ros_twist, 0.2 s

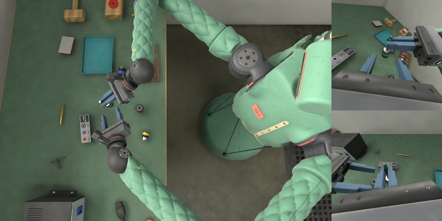R 654 -457 208, 85 -15 -51, -17 -99 0, 9. L 663 -403 193, -28 -84 -47, -95 17 28, 56. Camera 603 -139 1079, -13 -16 -98, -79 61 1

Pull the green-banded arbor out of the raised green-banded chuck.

right_twist: {linear: {x: 0.000, y: 0.001, z: 0.000}, angular: {x: 0.00, y: 0.00, z: 0.00}}
right_gripper: {position: 0.000}
left_twist: {linear: {x: -0.021, y: -0.074, z: -0.042}, angular: {x: 0.00, y: -0.04, z: 0.00}}
left_gripper: {position: 0.056}
